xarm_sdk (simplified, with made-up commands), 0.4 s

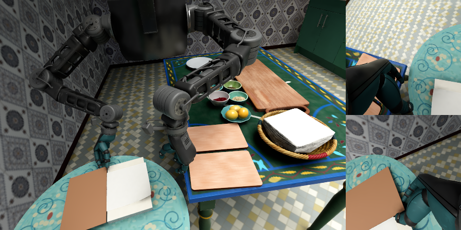R 481 -251 24, 80 17 -58, -28 -74 -61, 18, tips 15 23 124, 15 69 125, 6 43 75, -10 41 66. L 606 33 161, -28 -45 -85, -52 -67 53, 33, tips 15 -14 125, 15 -80 126, 6 -43 74, -10 -40 66. Camera 972 62 636, -79 -1 -62, 6 99 -9
right.set_servo_cartesian([480.7, -250.9, 24.3, -133.6, -33.1, -50.8])
right.set_gripper_position(162)
right.move_thumb(14.6, 23.1, 124.2)
right.move_index(15.5, 69.4, 125.3)
right.move_middle(6.2, 43.5, 74.5)
right.move_ring(-10.1, 40.5, 65.8)
left.set_servo_cartesian([606.3, 32.6, 160.8, 148.2, -2.8, -36.1])
left.set_gripper_position(288)
left.move_thumb(14.9, -14.1, 124.7)
left.move_index(15.2, -79.7, 125.7)
left.move_middle(6.3, -43.4, 74.5)
left.move_ring(-9.9, -40.1, 66.0)

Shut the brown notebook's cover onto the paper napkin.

right.set_servo_cartesian([489.9, -249.0, 24.3, -133.7, -33.2, -50.7])
right.set_gripper_position(166)
right.move_thumb(14.7, 23.0, 124.2)
right.move_index(15.2, 70.2, 125.0)
right.move_middle(6.1, 43.5, 74.7)
right.move_ring(-10.1, 40.4, 65.1)
left.set_servo_cartesian([568.6, 73.1, 183.1, 147.8, -2.5, -36.2])
left.set_gripper_position(291)
left.move_thumb(14.8, -14.2, 124.7)
left.move_index(15.3, -79.8, 125.7)
left.move_middle(6.3, -43.5, 74.6)
left.move_ring(-10.0, -40.0, 65.8)
